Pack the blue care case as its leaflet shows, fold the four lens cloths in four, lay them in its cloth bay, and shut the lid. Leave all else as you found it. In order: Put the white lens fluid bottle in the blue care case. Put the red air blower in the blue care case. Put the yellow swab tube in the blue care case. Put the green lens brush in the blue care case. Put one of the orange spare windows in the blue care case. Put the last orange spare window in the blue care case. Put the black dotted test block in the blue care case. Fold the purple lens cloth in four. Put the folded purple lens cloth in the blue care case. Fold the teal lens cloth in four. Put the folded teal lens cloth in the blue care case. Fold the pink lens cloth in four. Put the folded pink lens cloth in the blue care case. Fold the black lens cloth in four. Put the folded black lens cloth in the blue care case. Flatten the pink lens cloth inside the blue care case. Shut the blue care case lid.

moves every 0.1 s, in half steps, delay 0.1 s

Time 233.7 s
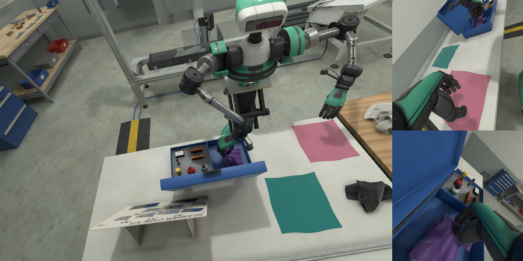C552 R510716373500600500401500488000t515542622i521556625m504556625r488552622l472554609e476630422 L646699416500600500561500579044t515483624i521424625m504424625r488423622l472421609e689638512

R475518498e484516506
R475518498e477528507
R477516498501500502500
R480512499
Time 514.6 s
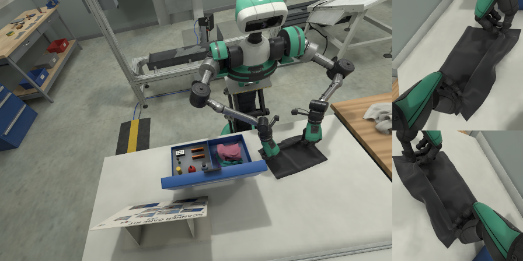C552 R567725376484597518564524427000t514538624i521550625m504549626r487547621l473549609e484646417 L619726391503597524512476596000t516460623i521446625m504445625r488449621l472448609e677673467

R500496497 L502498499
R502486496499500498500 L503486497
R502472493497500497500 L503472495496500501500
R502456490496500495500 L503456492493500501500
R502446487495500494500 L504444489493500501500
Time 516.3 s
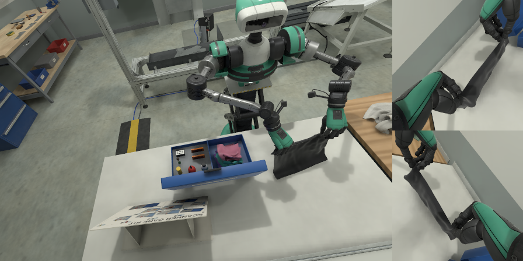C552 R572685358499600501565502424000t514538624i521550625m504549626r487547621l473549609e483634418 L624686372500600502513498599000t516460623i521446625m504445625r488449621l472448609e676662459

R507444465492502494500 L510444462489500502500
R508444464491502492500 L510444462487500500500
R507444462491500492500 L508444464490500501500
R507446462491500492500 L510444462489500502500
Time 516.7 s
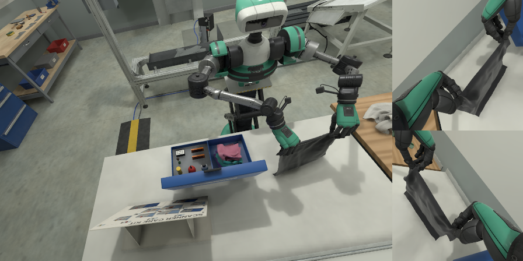C552 R574674350504600496564494424000t514538624i521550625m504549626r487547621l473549609e486632418 L626674364499600494513506599000t516460623i521446625m504445625r488449621l472448609e674659455

R509448461492500494500 L510450460489502502500
R509456458492502494500 L513460457489500502500
R511466454491502492500 L512468453487500500500
R511478448488502492500 L514478449486502502500
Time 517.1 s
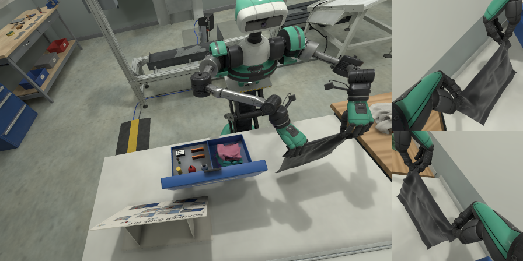C552 R576664342509599490564487424000t514538624i521550625m504549626r487547621l473549609e490631416 L629665355497599487513514598000t516460623i521446625m504445625r488449621l472448609e671657451

R512488447488502492500 L513488444486502502500e487494485
R511496448488502492500 L514496446487502500500
R511500454491502492500 L514500451489500502500
R509502461492500494500 L510502460490500501500
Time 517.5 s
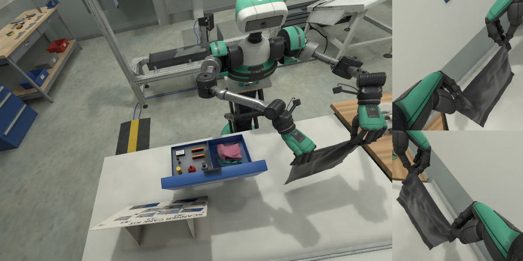C552 R579662331514597483562478425000t514538624i521550625m504549626r487547621l473549609e497633415 L631663344497597478515522596000t516460623i521446625m504445625r488449621l472448609e668656448

R508500469493500495500 L508500469491500502500
R505500478495502497500 L507500478493500501500
R504500489 L504500489
L500502497
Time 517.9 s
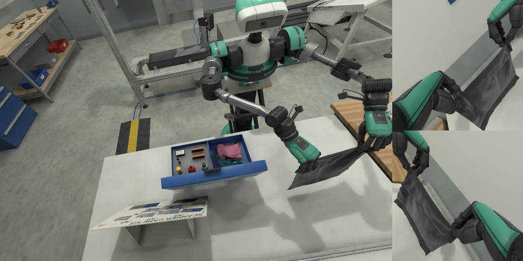C552 R580662324517596479561473425000t514538624i521550625m504549626r487547621l473549609e500634414 L633663337496596473515527595000t516460623i521446625m504445625r488449621l472448609e666656446

R500510500 L498512501
R500522503 L498524504
R500536506 L500534506
R499540508e484510500 L499538508
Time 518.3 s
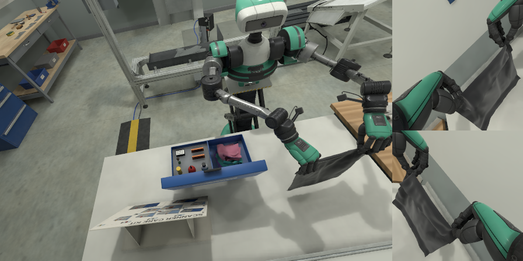C552 R580665325517596479560473425000t514538624i521550625m504549626r487547621l473549609e499636414 L633666338496596473515528595000t516460623i521446625m504445625r488449621l472448609e667659447

R496540511e483504502 L499538511503502500500
R496536517503500503500e484504503 L496538517504502499500
R494530524505498503500 L493530522506500498500
R494532526507500505500 L494532526507500499500
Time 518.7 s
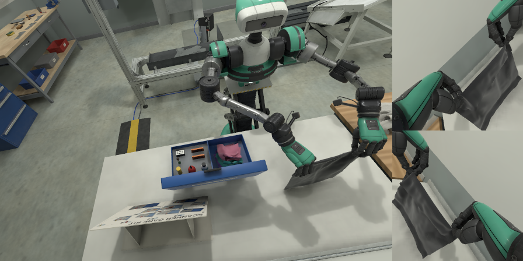C552 R580673327516597480561474425000t514538624i521550625m504549626r487547621l473549609e496637414 L633674340496597474515526595000t516460623i521446625m504445625r488449621l472448609e669661450

R496518517505500503500 L496516517506500500500
R498506507
hold
L500500500
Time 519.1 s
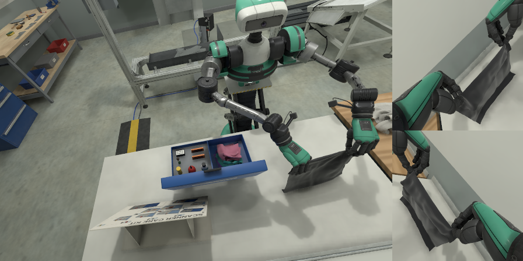C552 R579677330514597483561478424000t514538624i521550625m504549626r487547621l473549609e495638414 L632678343496597478515523596000t516460623i521446625m504445625r488449621l472448609e669662451

hold
hold
R501498502 L501498502
hold
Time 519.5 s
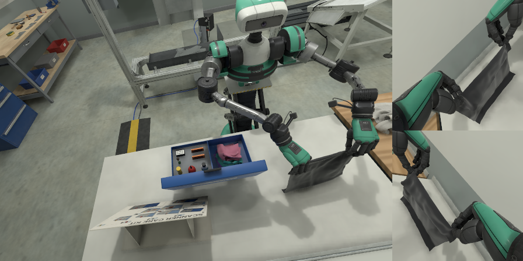C552 R579677330514597483561478424000t514538624i521550625m504549626r487547621l473549609e495637414 L632678343496597478515523596000t516460623i521446625m504445625r488449621l472448609e669662451

R501498502 L500498503
hold
R500498500
hold
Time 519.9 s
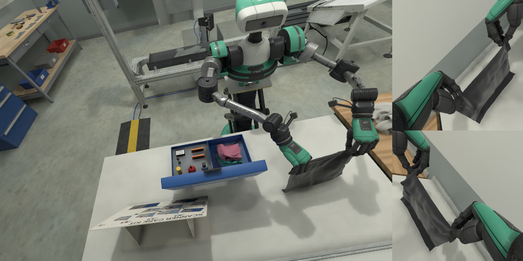C552 R579677330514597483561478424000t514538624i521550625m504549626r487547621l473549609e495637414 L632677344496597478515523596000t516460623i521446625m504445625r488449621l472448609e670662451

R498500501 L498500501
R498512513501500502500 L496510511503500500500
R494522524504500505500 L495522522507500499500
R494528529507500505500 L494530529509500498500
R494528529508500506500 L492530531509500498500
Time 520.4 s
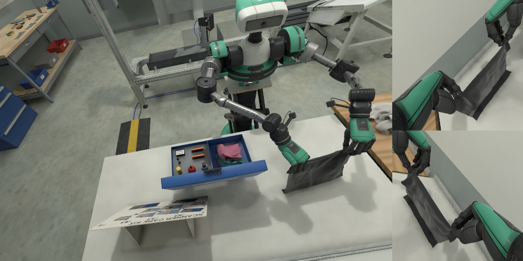C552 R578680334512598485562481424000t514538624i521550625m504549626r487547621l473549609e493638415 L631681347497598481515519597000t516460623i521446625m504445625r488449621l472448609e671663453

R494532529508500506500 L492530531509500498500
R495530531507500505500 L492530528510500499500
R494530529507500505500 L494530529510500499500
R494530529508500506500 L494530529509500498500
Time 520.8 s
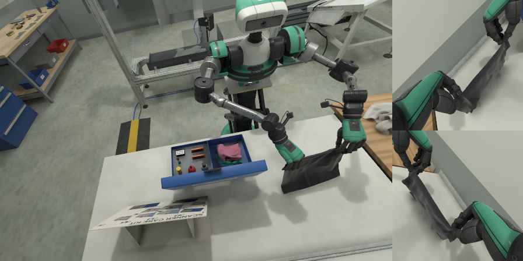C552 R577687340509599490562487423000t514538624i521550625m504549626r487547621l473549609e490638415 L629688353498599487516513598000t516460623i521446625m504445625r488449621l472448609e672665455

R494530529508500506500 L492530531509500498500
R495530531508500506500 L491530529510500499500
R492528531508500506500 L492528528511500498500
R492528531509500508500 L494528529513500497500e507498505
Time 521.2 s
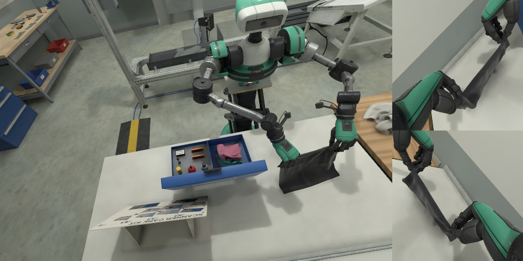C552 R575693347504600495563494422000t514538624i521550625m504549626r487547621l473549609e488639416 L628694360499600494516506599000t516460623i521446625m504445625r488449621l472448609e673667458

R493526532512500508500 L492526531514500498500
R495526531513500510500 L491526532514500498500
R495524531513500510500 L492524531516500497500
R493526532512500511500 L491526532516500497500
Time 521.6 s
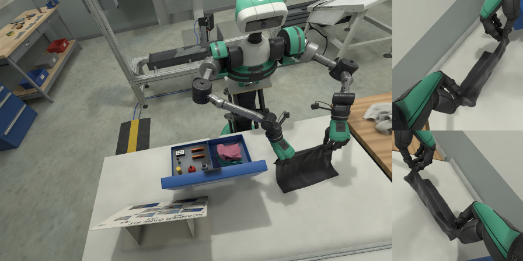C552 R574698353498600504563504422000t514538624i521550625m504549626r487547621l473549609e488640416 L626699366501600504515496599000t516460623i521446625m504445625r488449621l472448609e674667458

R493526532512500511500 L491526532516500497500
R493526532513500510500 L491526532516500497500
R495528534513500510500e503498500 L492526531516500497500
R493526532512500511500e503498500 L492526531514500498500
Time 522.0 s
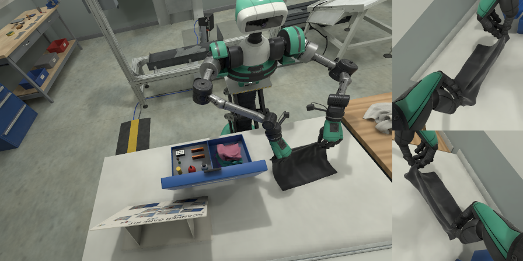C552 R572704360490599513562516423000t514538624i521550625m504549626r487547621l473549609e488640416 L624705373503599515515484598000t516460623i521446625m504445625r488449621l472448609e674668459

R495524531511500509500e504500499 L491526529514500498500
R494524529513500510500e509502498 L492526531517500498500
R494524529513500510500 L491522529517500498500
R495520528512500511500 L492520528516500497500
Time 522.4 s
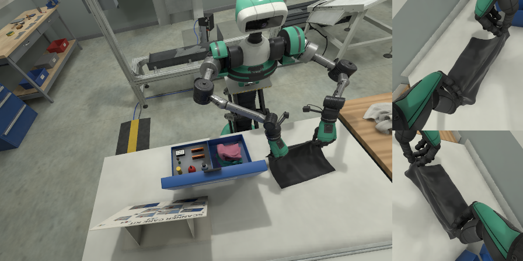C552 R570709367484596521561527425000t514538624i521550625m504549626r487547621l473549609e490640415 L623710380504596526515474595000t516460623i521446625m504445625r488449621l472448609e674668459

R495520528512500511500 L491520526516502497500
R495518525513500510500 L492520525516502497500
R494520524512500508500 L494520524516500497500
R495522522511500509500 L494522521514500498500
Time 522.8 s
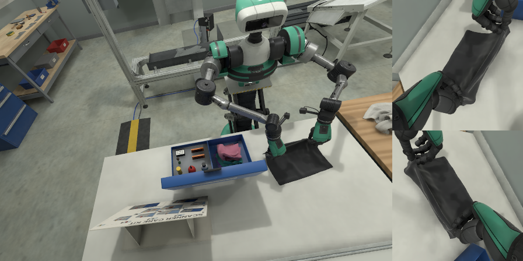C552 R569713372477593529558537428000t514538624i521550625m504549626r487547621l473549609e492642415 L621714385506593537515463592000t516460623i521446625m504445625r488449621l472448609e672670458

R497528515 L495528515
R498534507 L497532505
R499532498497500497500 L500530500496498501500
R500524494492500494500 L502524496490498501500
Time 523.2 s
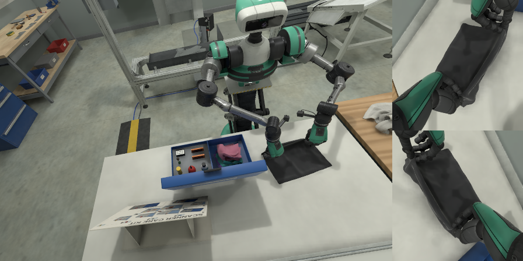C552 R568719374475592531558540429000t514538624i521550625m504549626r487547621l473549609e493644414 L621720387506592539515460591000t516460623i521446625m504445625r488449621l472448609e672672458

R500518494488500492500 L503520495486500502500
R500516494487500490500 L503516495484500503500
R500514494488498489500 L503514495484500503500
R500514494489500491500 L502512493486500502500
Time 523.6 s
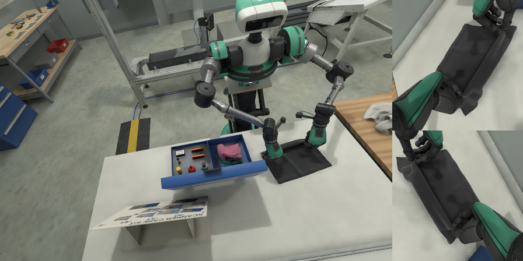C552 R569723372481595523560530426000t514538624i521550625m504549626r487547621l473549609e489646415 L621724386504595530515470594000t516460623i521446625m504445625r488449621l472448609e674673462

R500510497492500494500 L502512496490500501500
R500508497493500495500 L502508496493500501500
hold
L500500500
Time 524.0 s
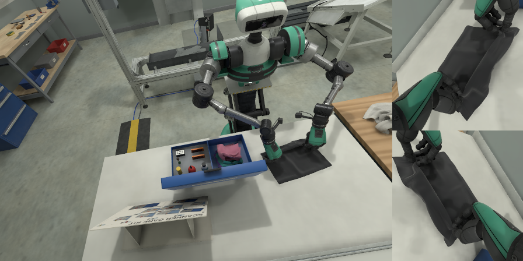C552 R569725372485597519561524425000t514538624i521550625m504549626r487547621l473549609e487647416 L621726385504597524515475596000t516460623i521446625m504445625r488449621l472448609e675674464

hold
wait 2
R500494500499500498500t503513496i499492497m500496498r500502501l499501500 L500494503496500501500t500493497i500505498m500501499r499499500l500499501
R498488501496500495500t502499499i500506501m499509500r499513502l498509502 L500488503493500501500t500505501i500493501m500491501r499488502l497489502
R498486501493500495500t501480501i500521502m499523501r499529502l497527502 L501488502493500501500t499522502i500478501m500480501r499476502l498475502
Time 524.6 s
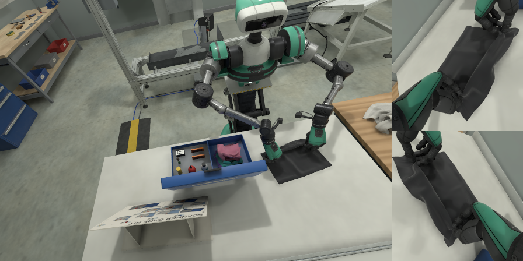C552 R569724371485597518561523425000t514538624i521550626m504550626r487549622l472550610e486646416 L621725385503597523515477596000t516460623i521446625m504444625r487449622l472446610e676673465

R498490501493500495500t501471501i500533500m500535501r500529501l501534499 L501490502493500501500t499531502i500473501m500477501r500473500l500472500
R500494500493502495500t500475500i500528499m500524499r501523498 L500494503493498501500i500479500m500484500r501483499
R501496502493502495500i500515498m500513498 L501496502493498501500i500489499m500489499r501490499l502490498
R500498500493502495500r501506499l501504499 L501498502491498502500r500493499l501495498
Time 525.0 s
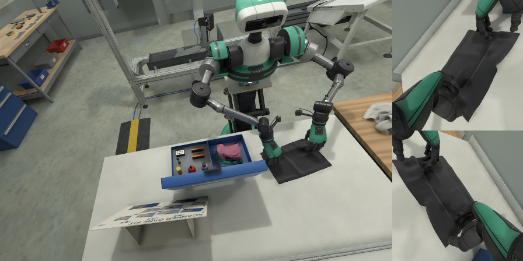C552 R569723372489598514562517423055t515512625i521582626m504582626r487581622l472584610e484646417 L621724385503598518515482597054t515488625i521418626m504421626r487421622l471417611e677673467

R498498501493502495500 L501498502491498502500m500496500r500495499
R498498501493502495500r500501500 L500496503493498501500
R501496502493500495500 L501496502492498499500
R500498500493500495500 L501498502490498501500
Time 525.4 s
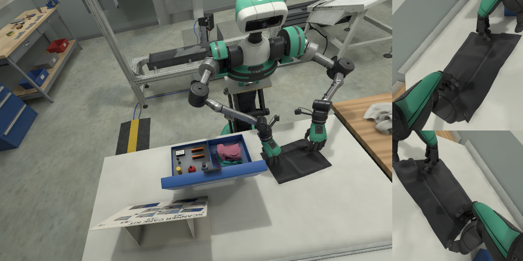C552 R569722371493599509561511422060t515509624i521584625m504584625r488585622l473586609e482646418 L622723385502599512514488598060t515491624i521416625m504416625r487415621l472414609e678673469

R500498500495502497500 L501498502491498502500
R498498501495502497500 L501496502493498501500
R501498502493502495500 L501496502493498501500
R498498501493502495500 L501498502493500501500
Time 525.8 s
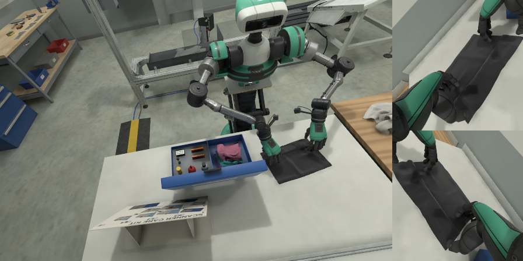C552 R569722371495600505561506421060t515509624i521584625m504584625r487585622l473586609e480647418 L622723385501600506512494599060t515491624i521416625m504416625r487415621l472413609e679673472

R500498503493502495500 L501498502493500501500
R500498500493502495500 L501498502491498502500
R500498500493502495500 L500498503490498501500
R500498500493500495500 L501498502492498499500
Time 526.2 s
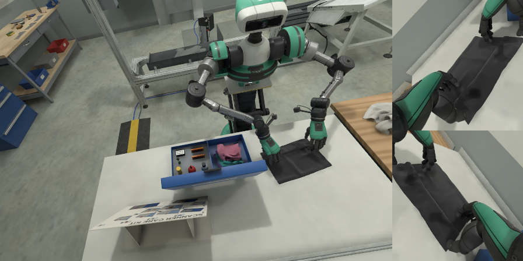C552 R570722371499600500560500420060t515509624i521584625m504584625r487585622l473586609e478648419 L622722385500600500511500599060t515491624i521416625m504416625r487415621l472413609e681672474

R501496502493500495500 L501498502493498501500
R500496500493502495500 L500498500493498501500
R500498500493502495500 L500496500491498502500
R498498501493502495500 L501496502491498502500
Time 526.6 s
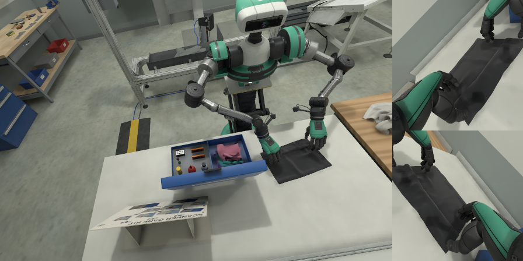C552 R570721371503600495559495419060t515509624i521584625m504584625r487585622l473586609e476649420 L622722385500600495510505599060t515491624i521416625m504416625r487415621l472413609e681672476

R500498503493502495500 L503498503493498501500
R501498502495502494500 L500498503492498499500
R500498500495502494500 L498498501492498499500
R500498500493502495500 L501498502491498502500e507492508
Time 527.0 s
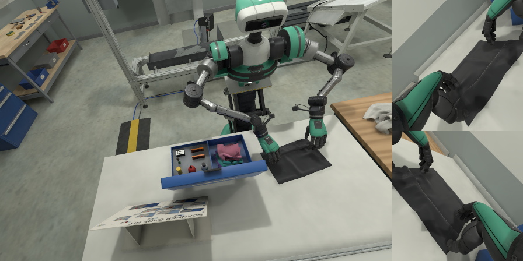C552 R570721371506599491557489419060t515509624i521584625m504584625r487585622l473586609e474650421 L622722385500599489509511599060t515491624i521416625m504416625r487415621l472413609e682672478

R500498500493502495500 L501498502491500502500
R500498503493500495500 L501498502493500501500
R498498501493500495500 L501496502493498501500
R498498501493502495500e495502504 L501496502493498501500
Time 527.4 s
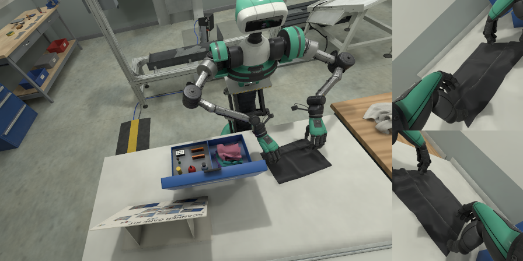C552 R570720371510598485556482419060t515509624i521584625m504584625r487585622l473586609e473652422 L623721385499598482508518598060t515491624i521416625m504416625r487415621l472413609e683671480

R500498500493502495500 L501498502491498502500
R501498502493502495500 L501498502490498501500
R501500502493502495500 L501500502492498499500
R500498500493502495500 L500498500493498501500
